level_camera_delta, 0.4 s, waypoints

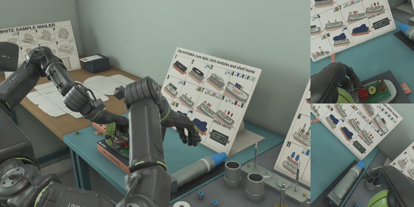R 16 489 824, 0 100 1, 69 -1 73, 96, tips 15 -12 123, 21 106 124, 4 106 125, -13 107 122, -28 104 102. L -136 591 1031, 20 95 -23, -76 0 -65, 10, tips 17 -29 107, 18 -62 108, 6 -45 63, -10 -43 56, -22 -42 51. Base. Camera 641, -2 40 92, 100 6 0

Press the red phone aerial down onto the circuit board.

R500500500t500500500 L501493498500500500499t500499499i499498500m500501509r500502508l501502506 B500500500
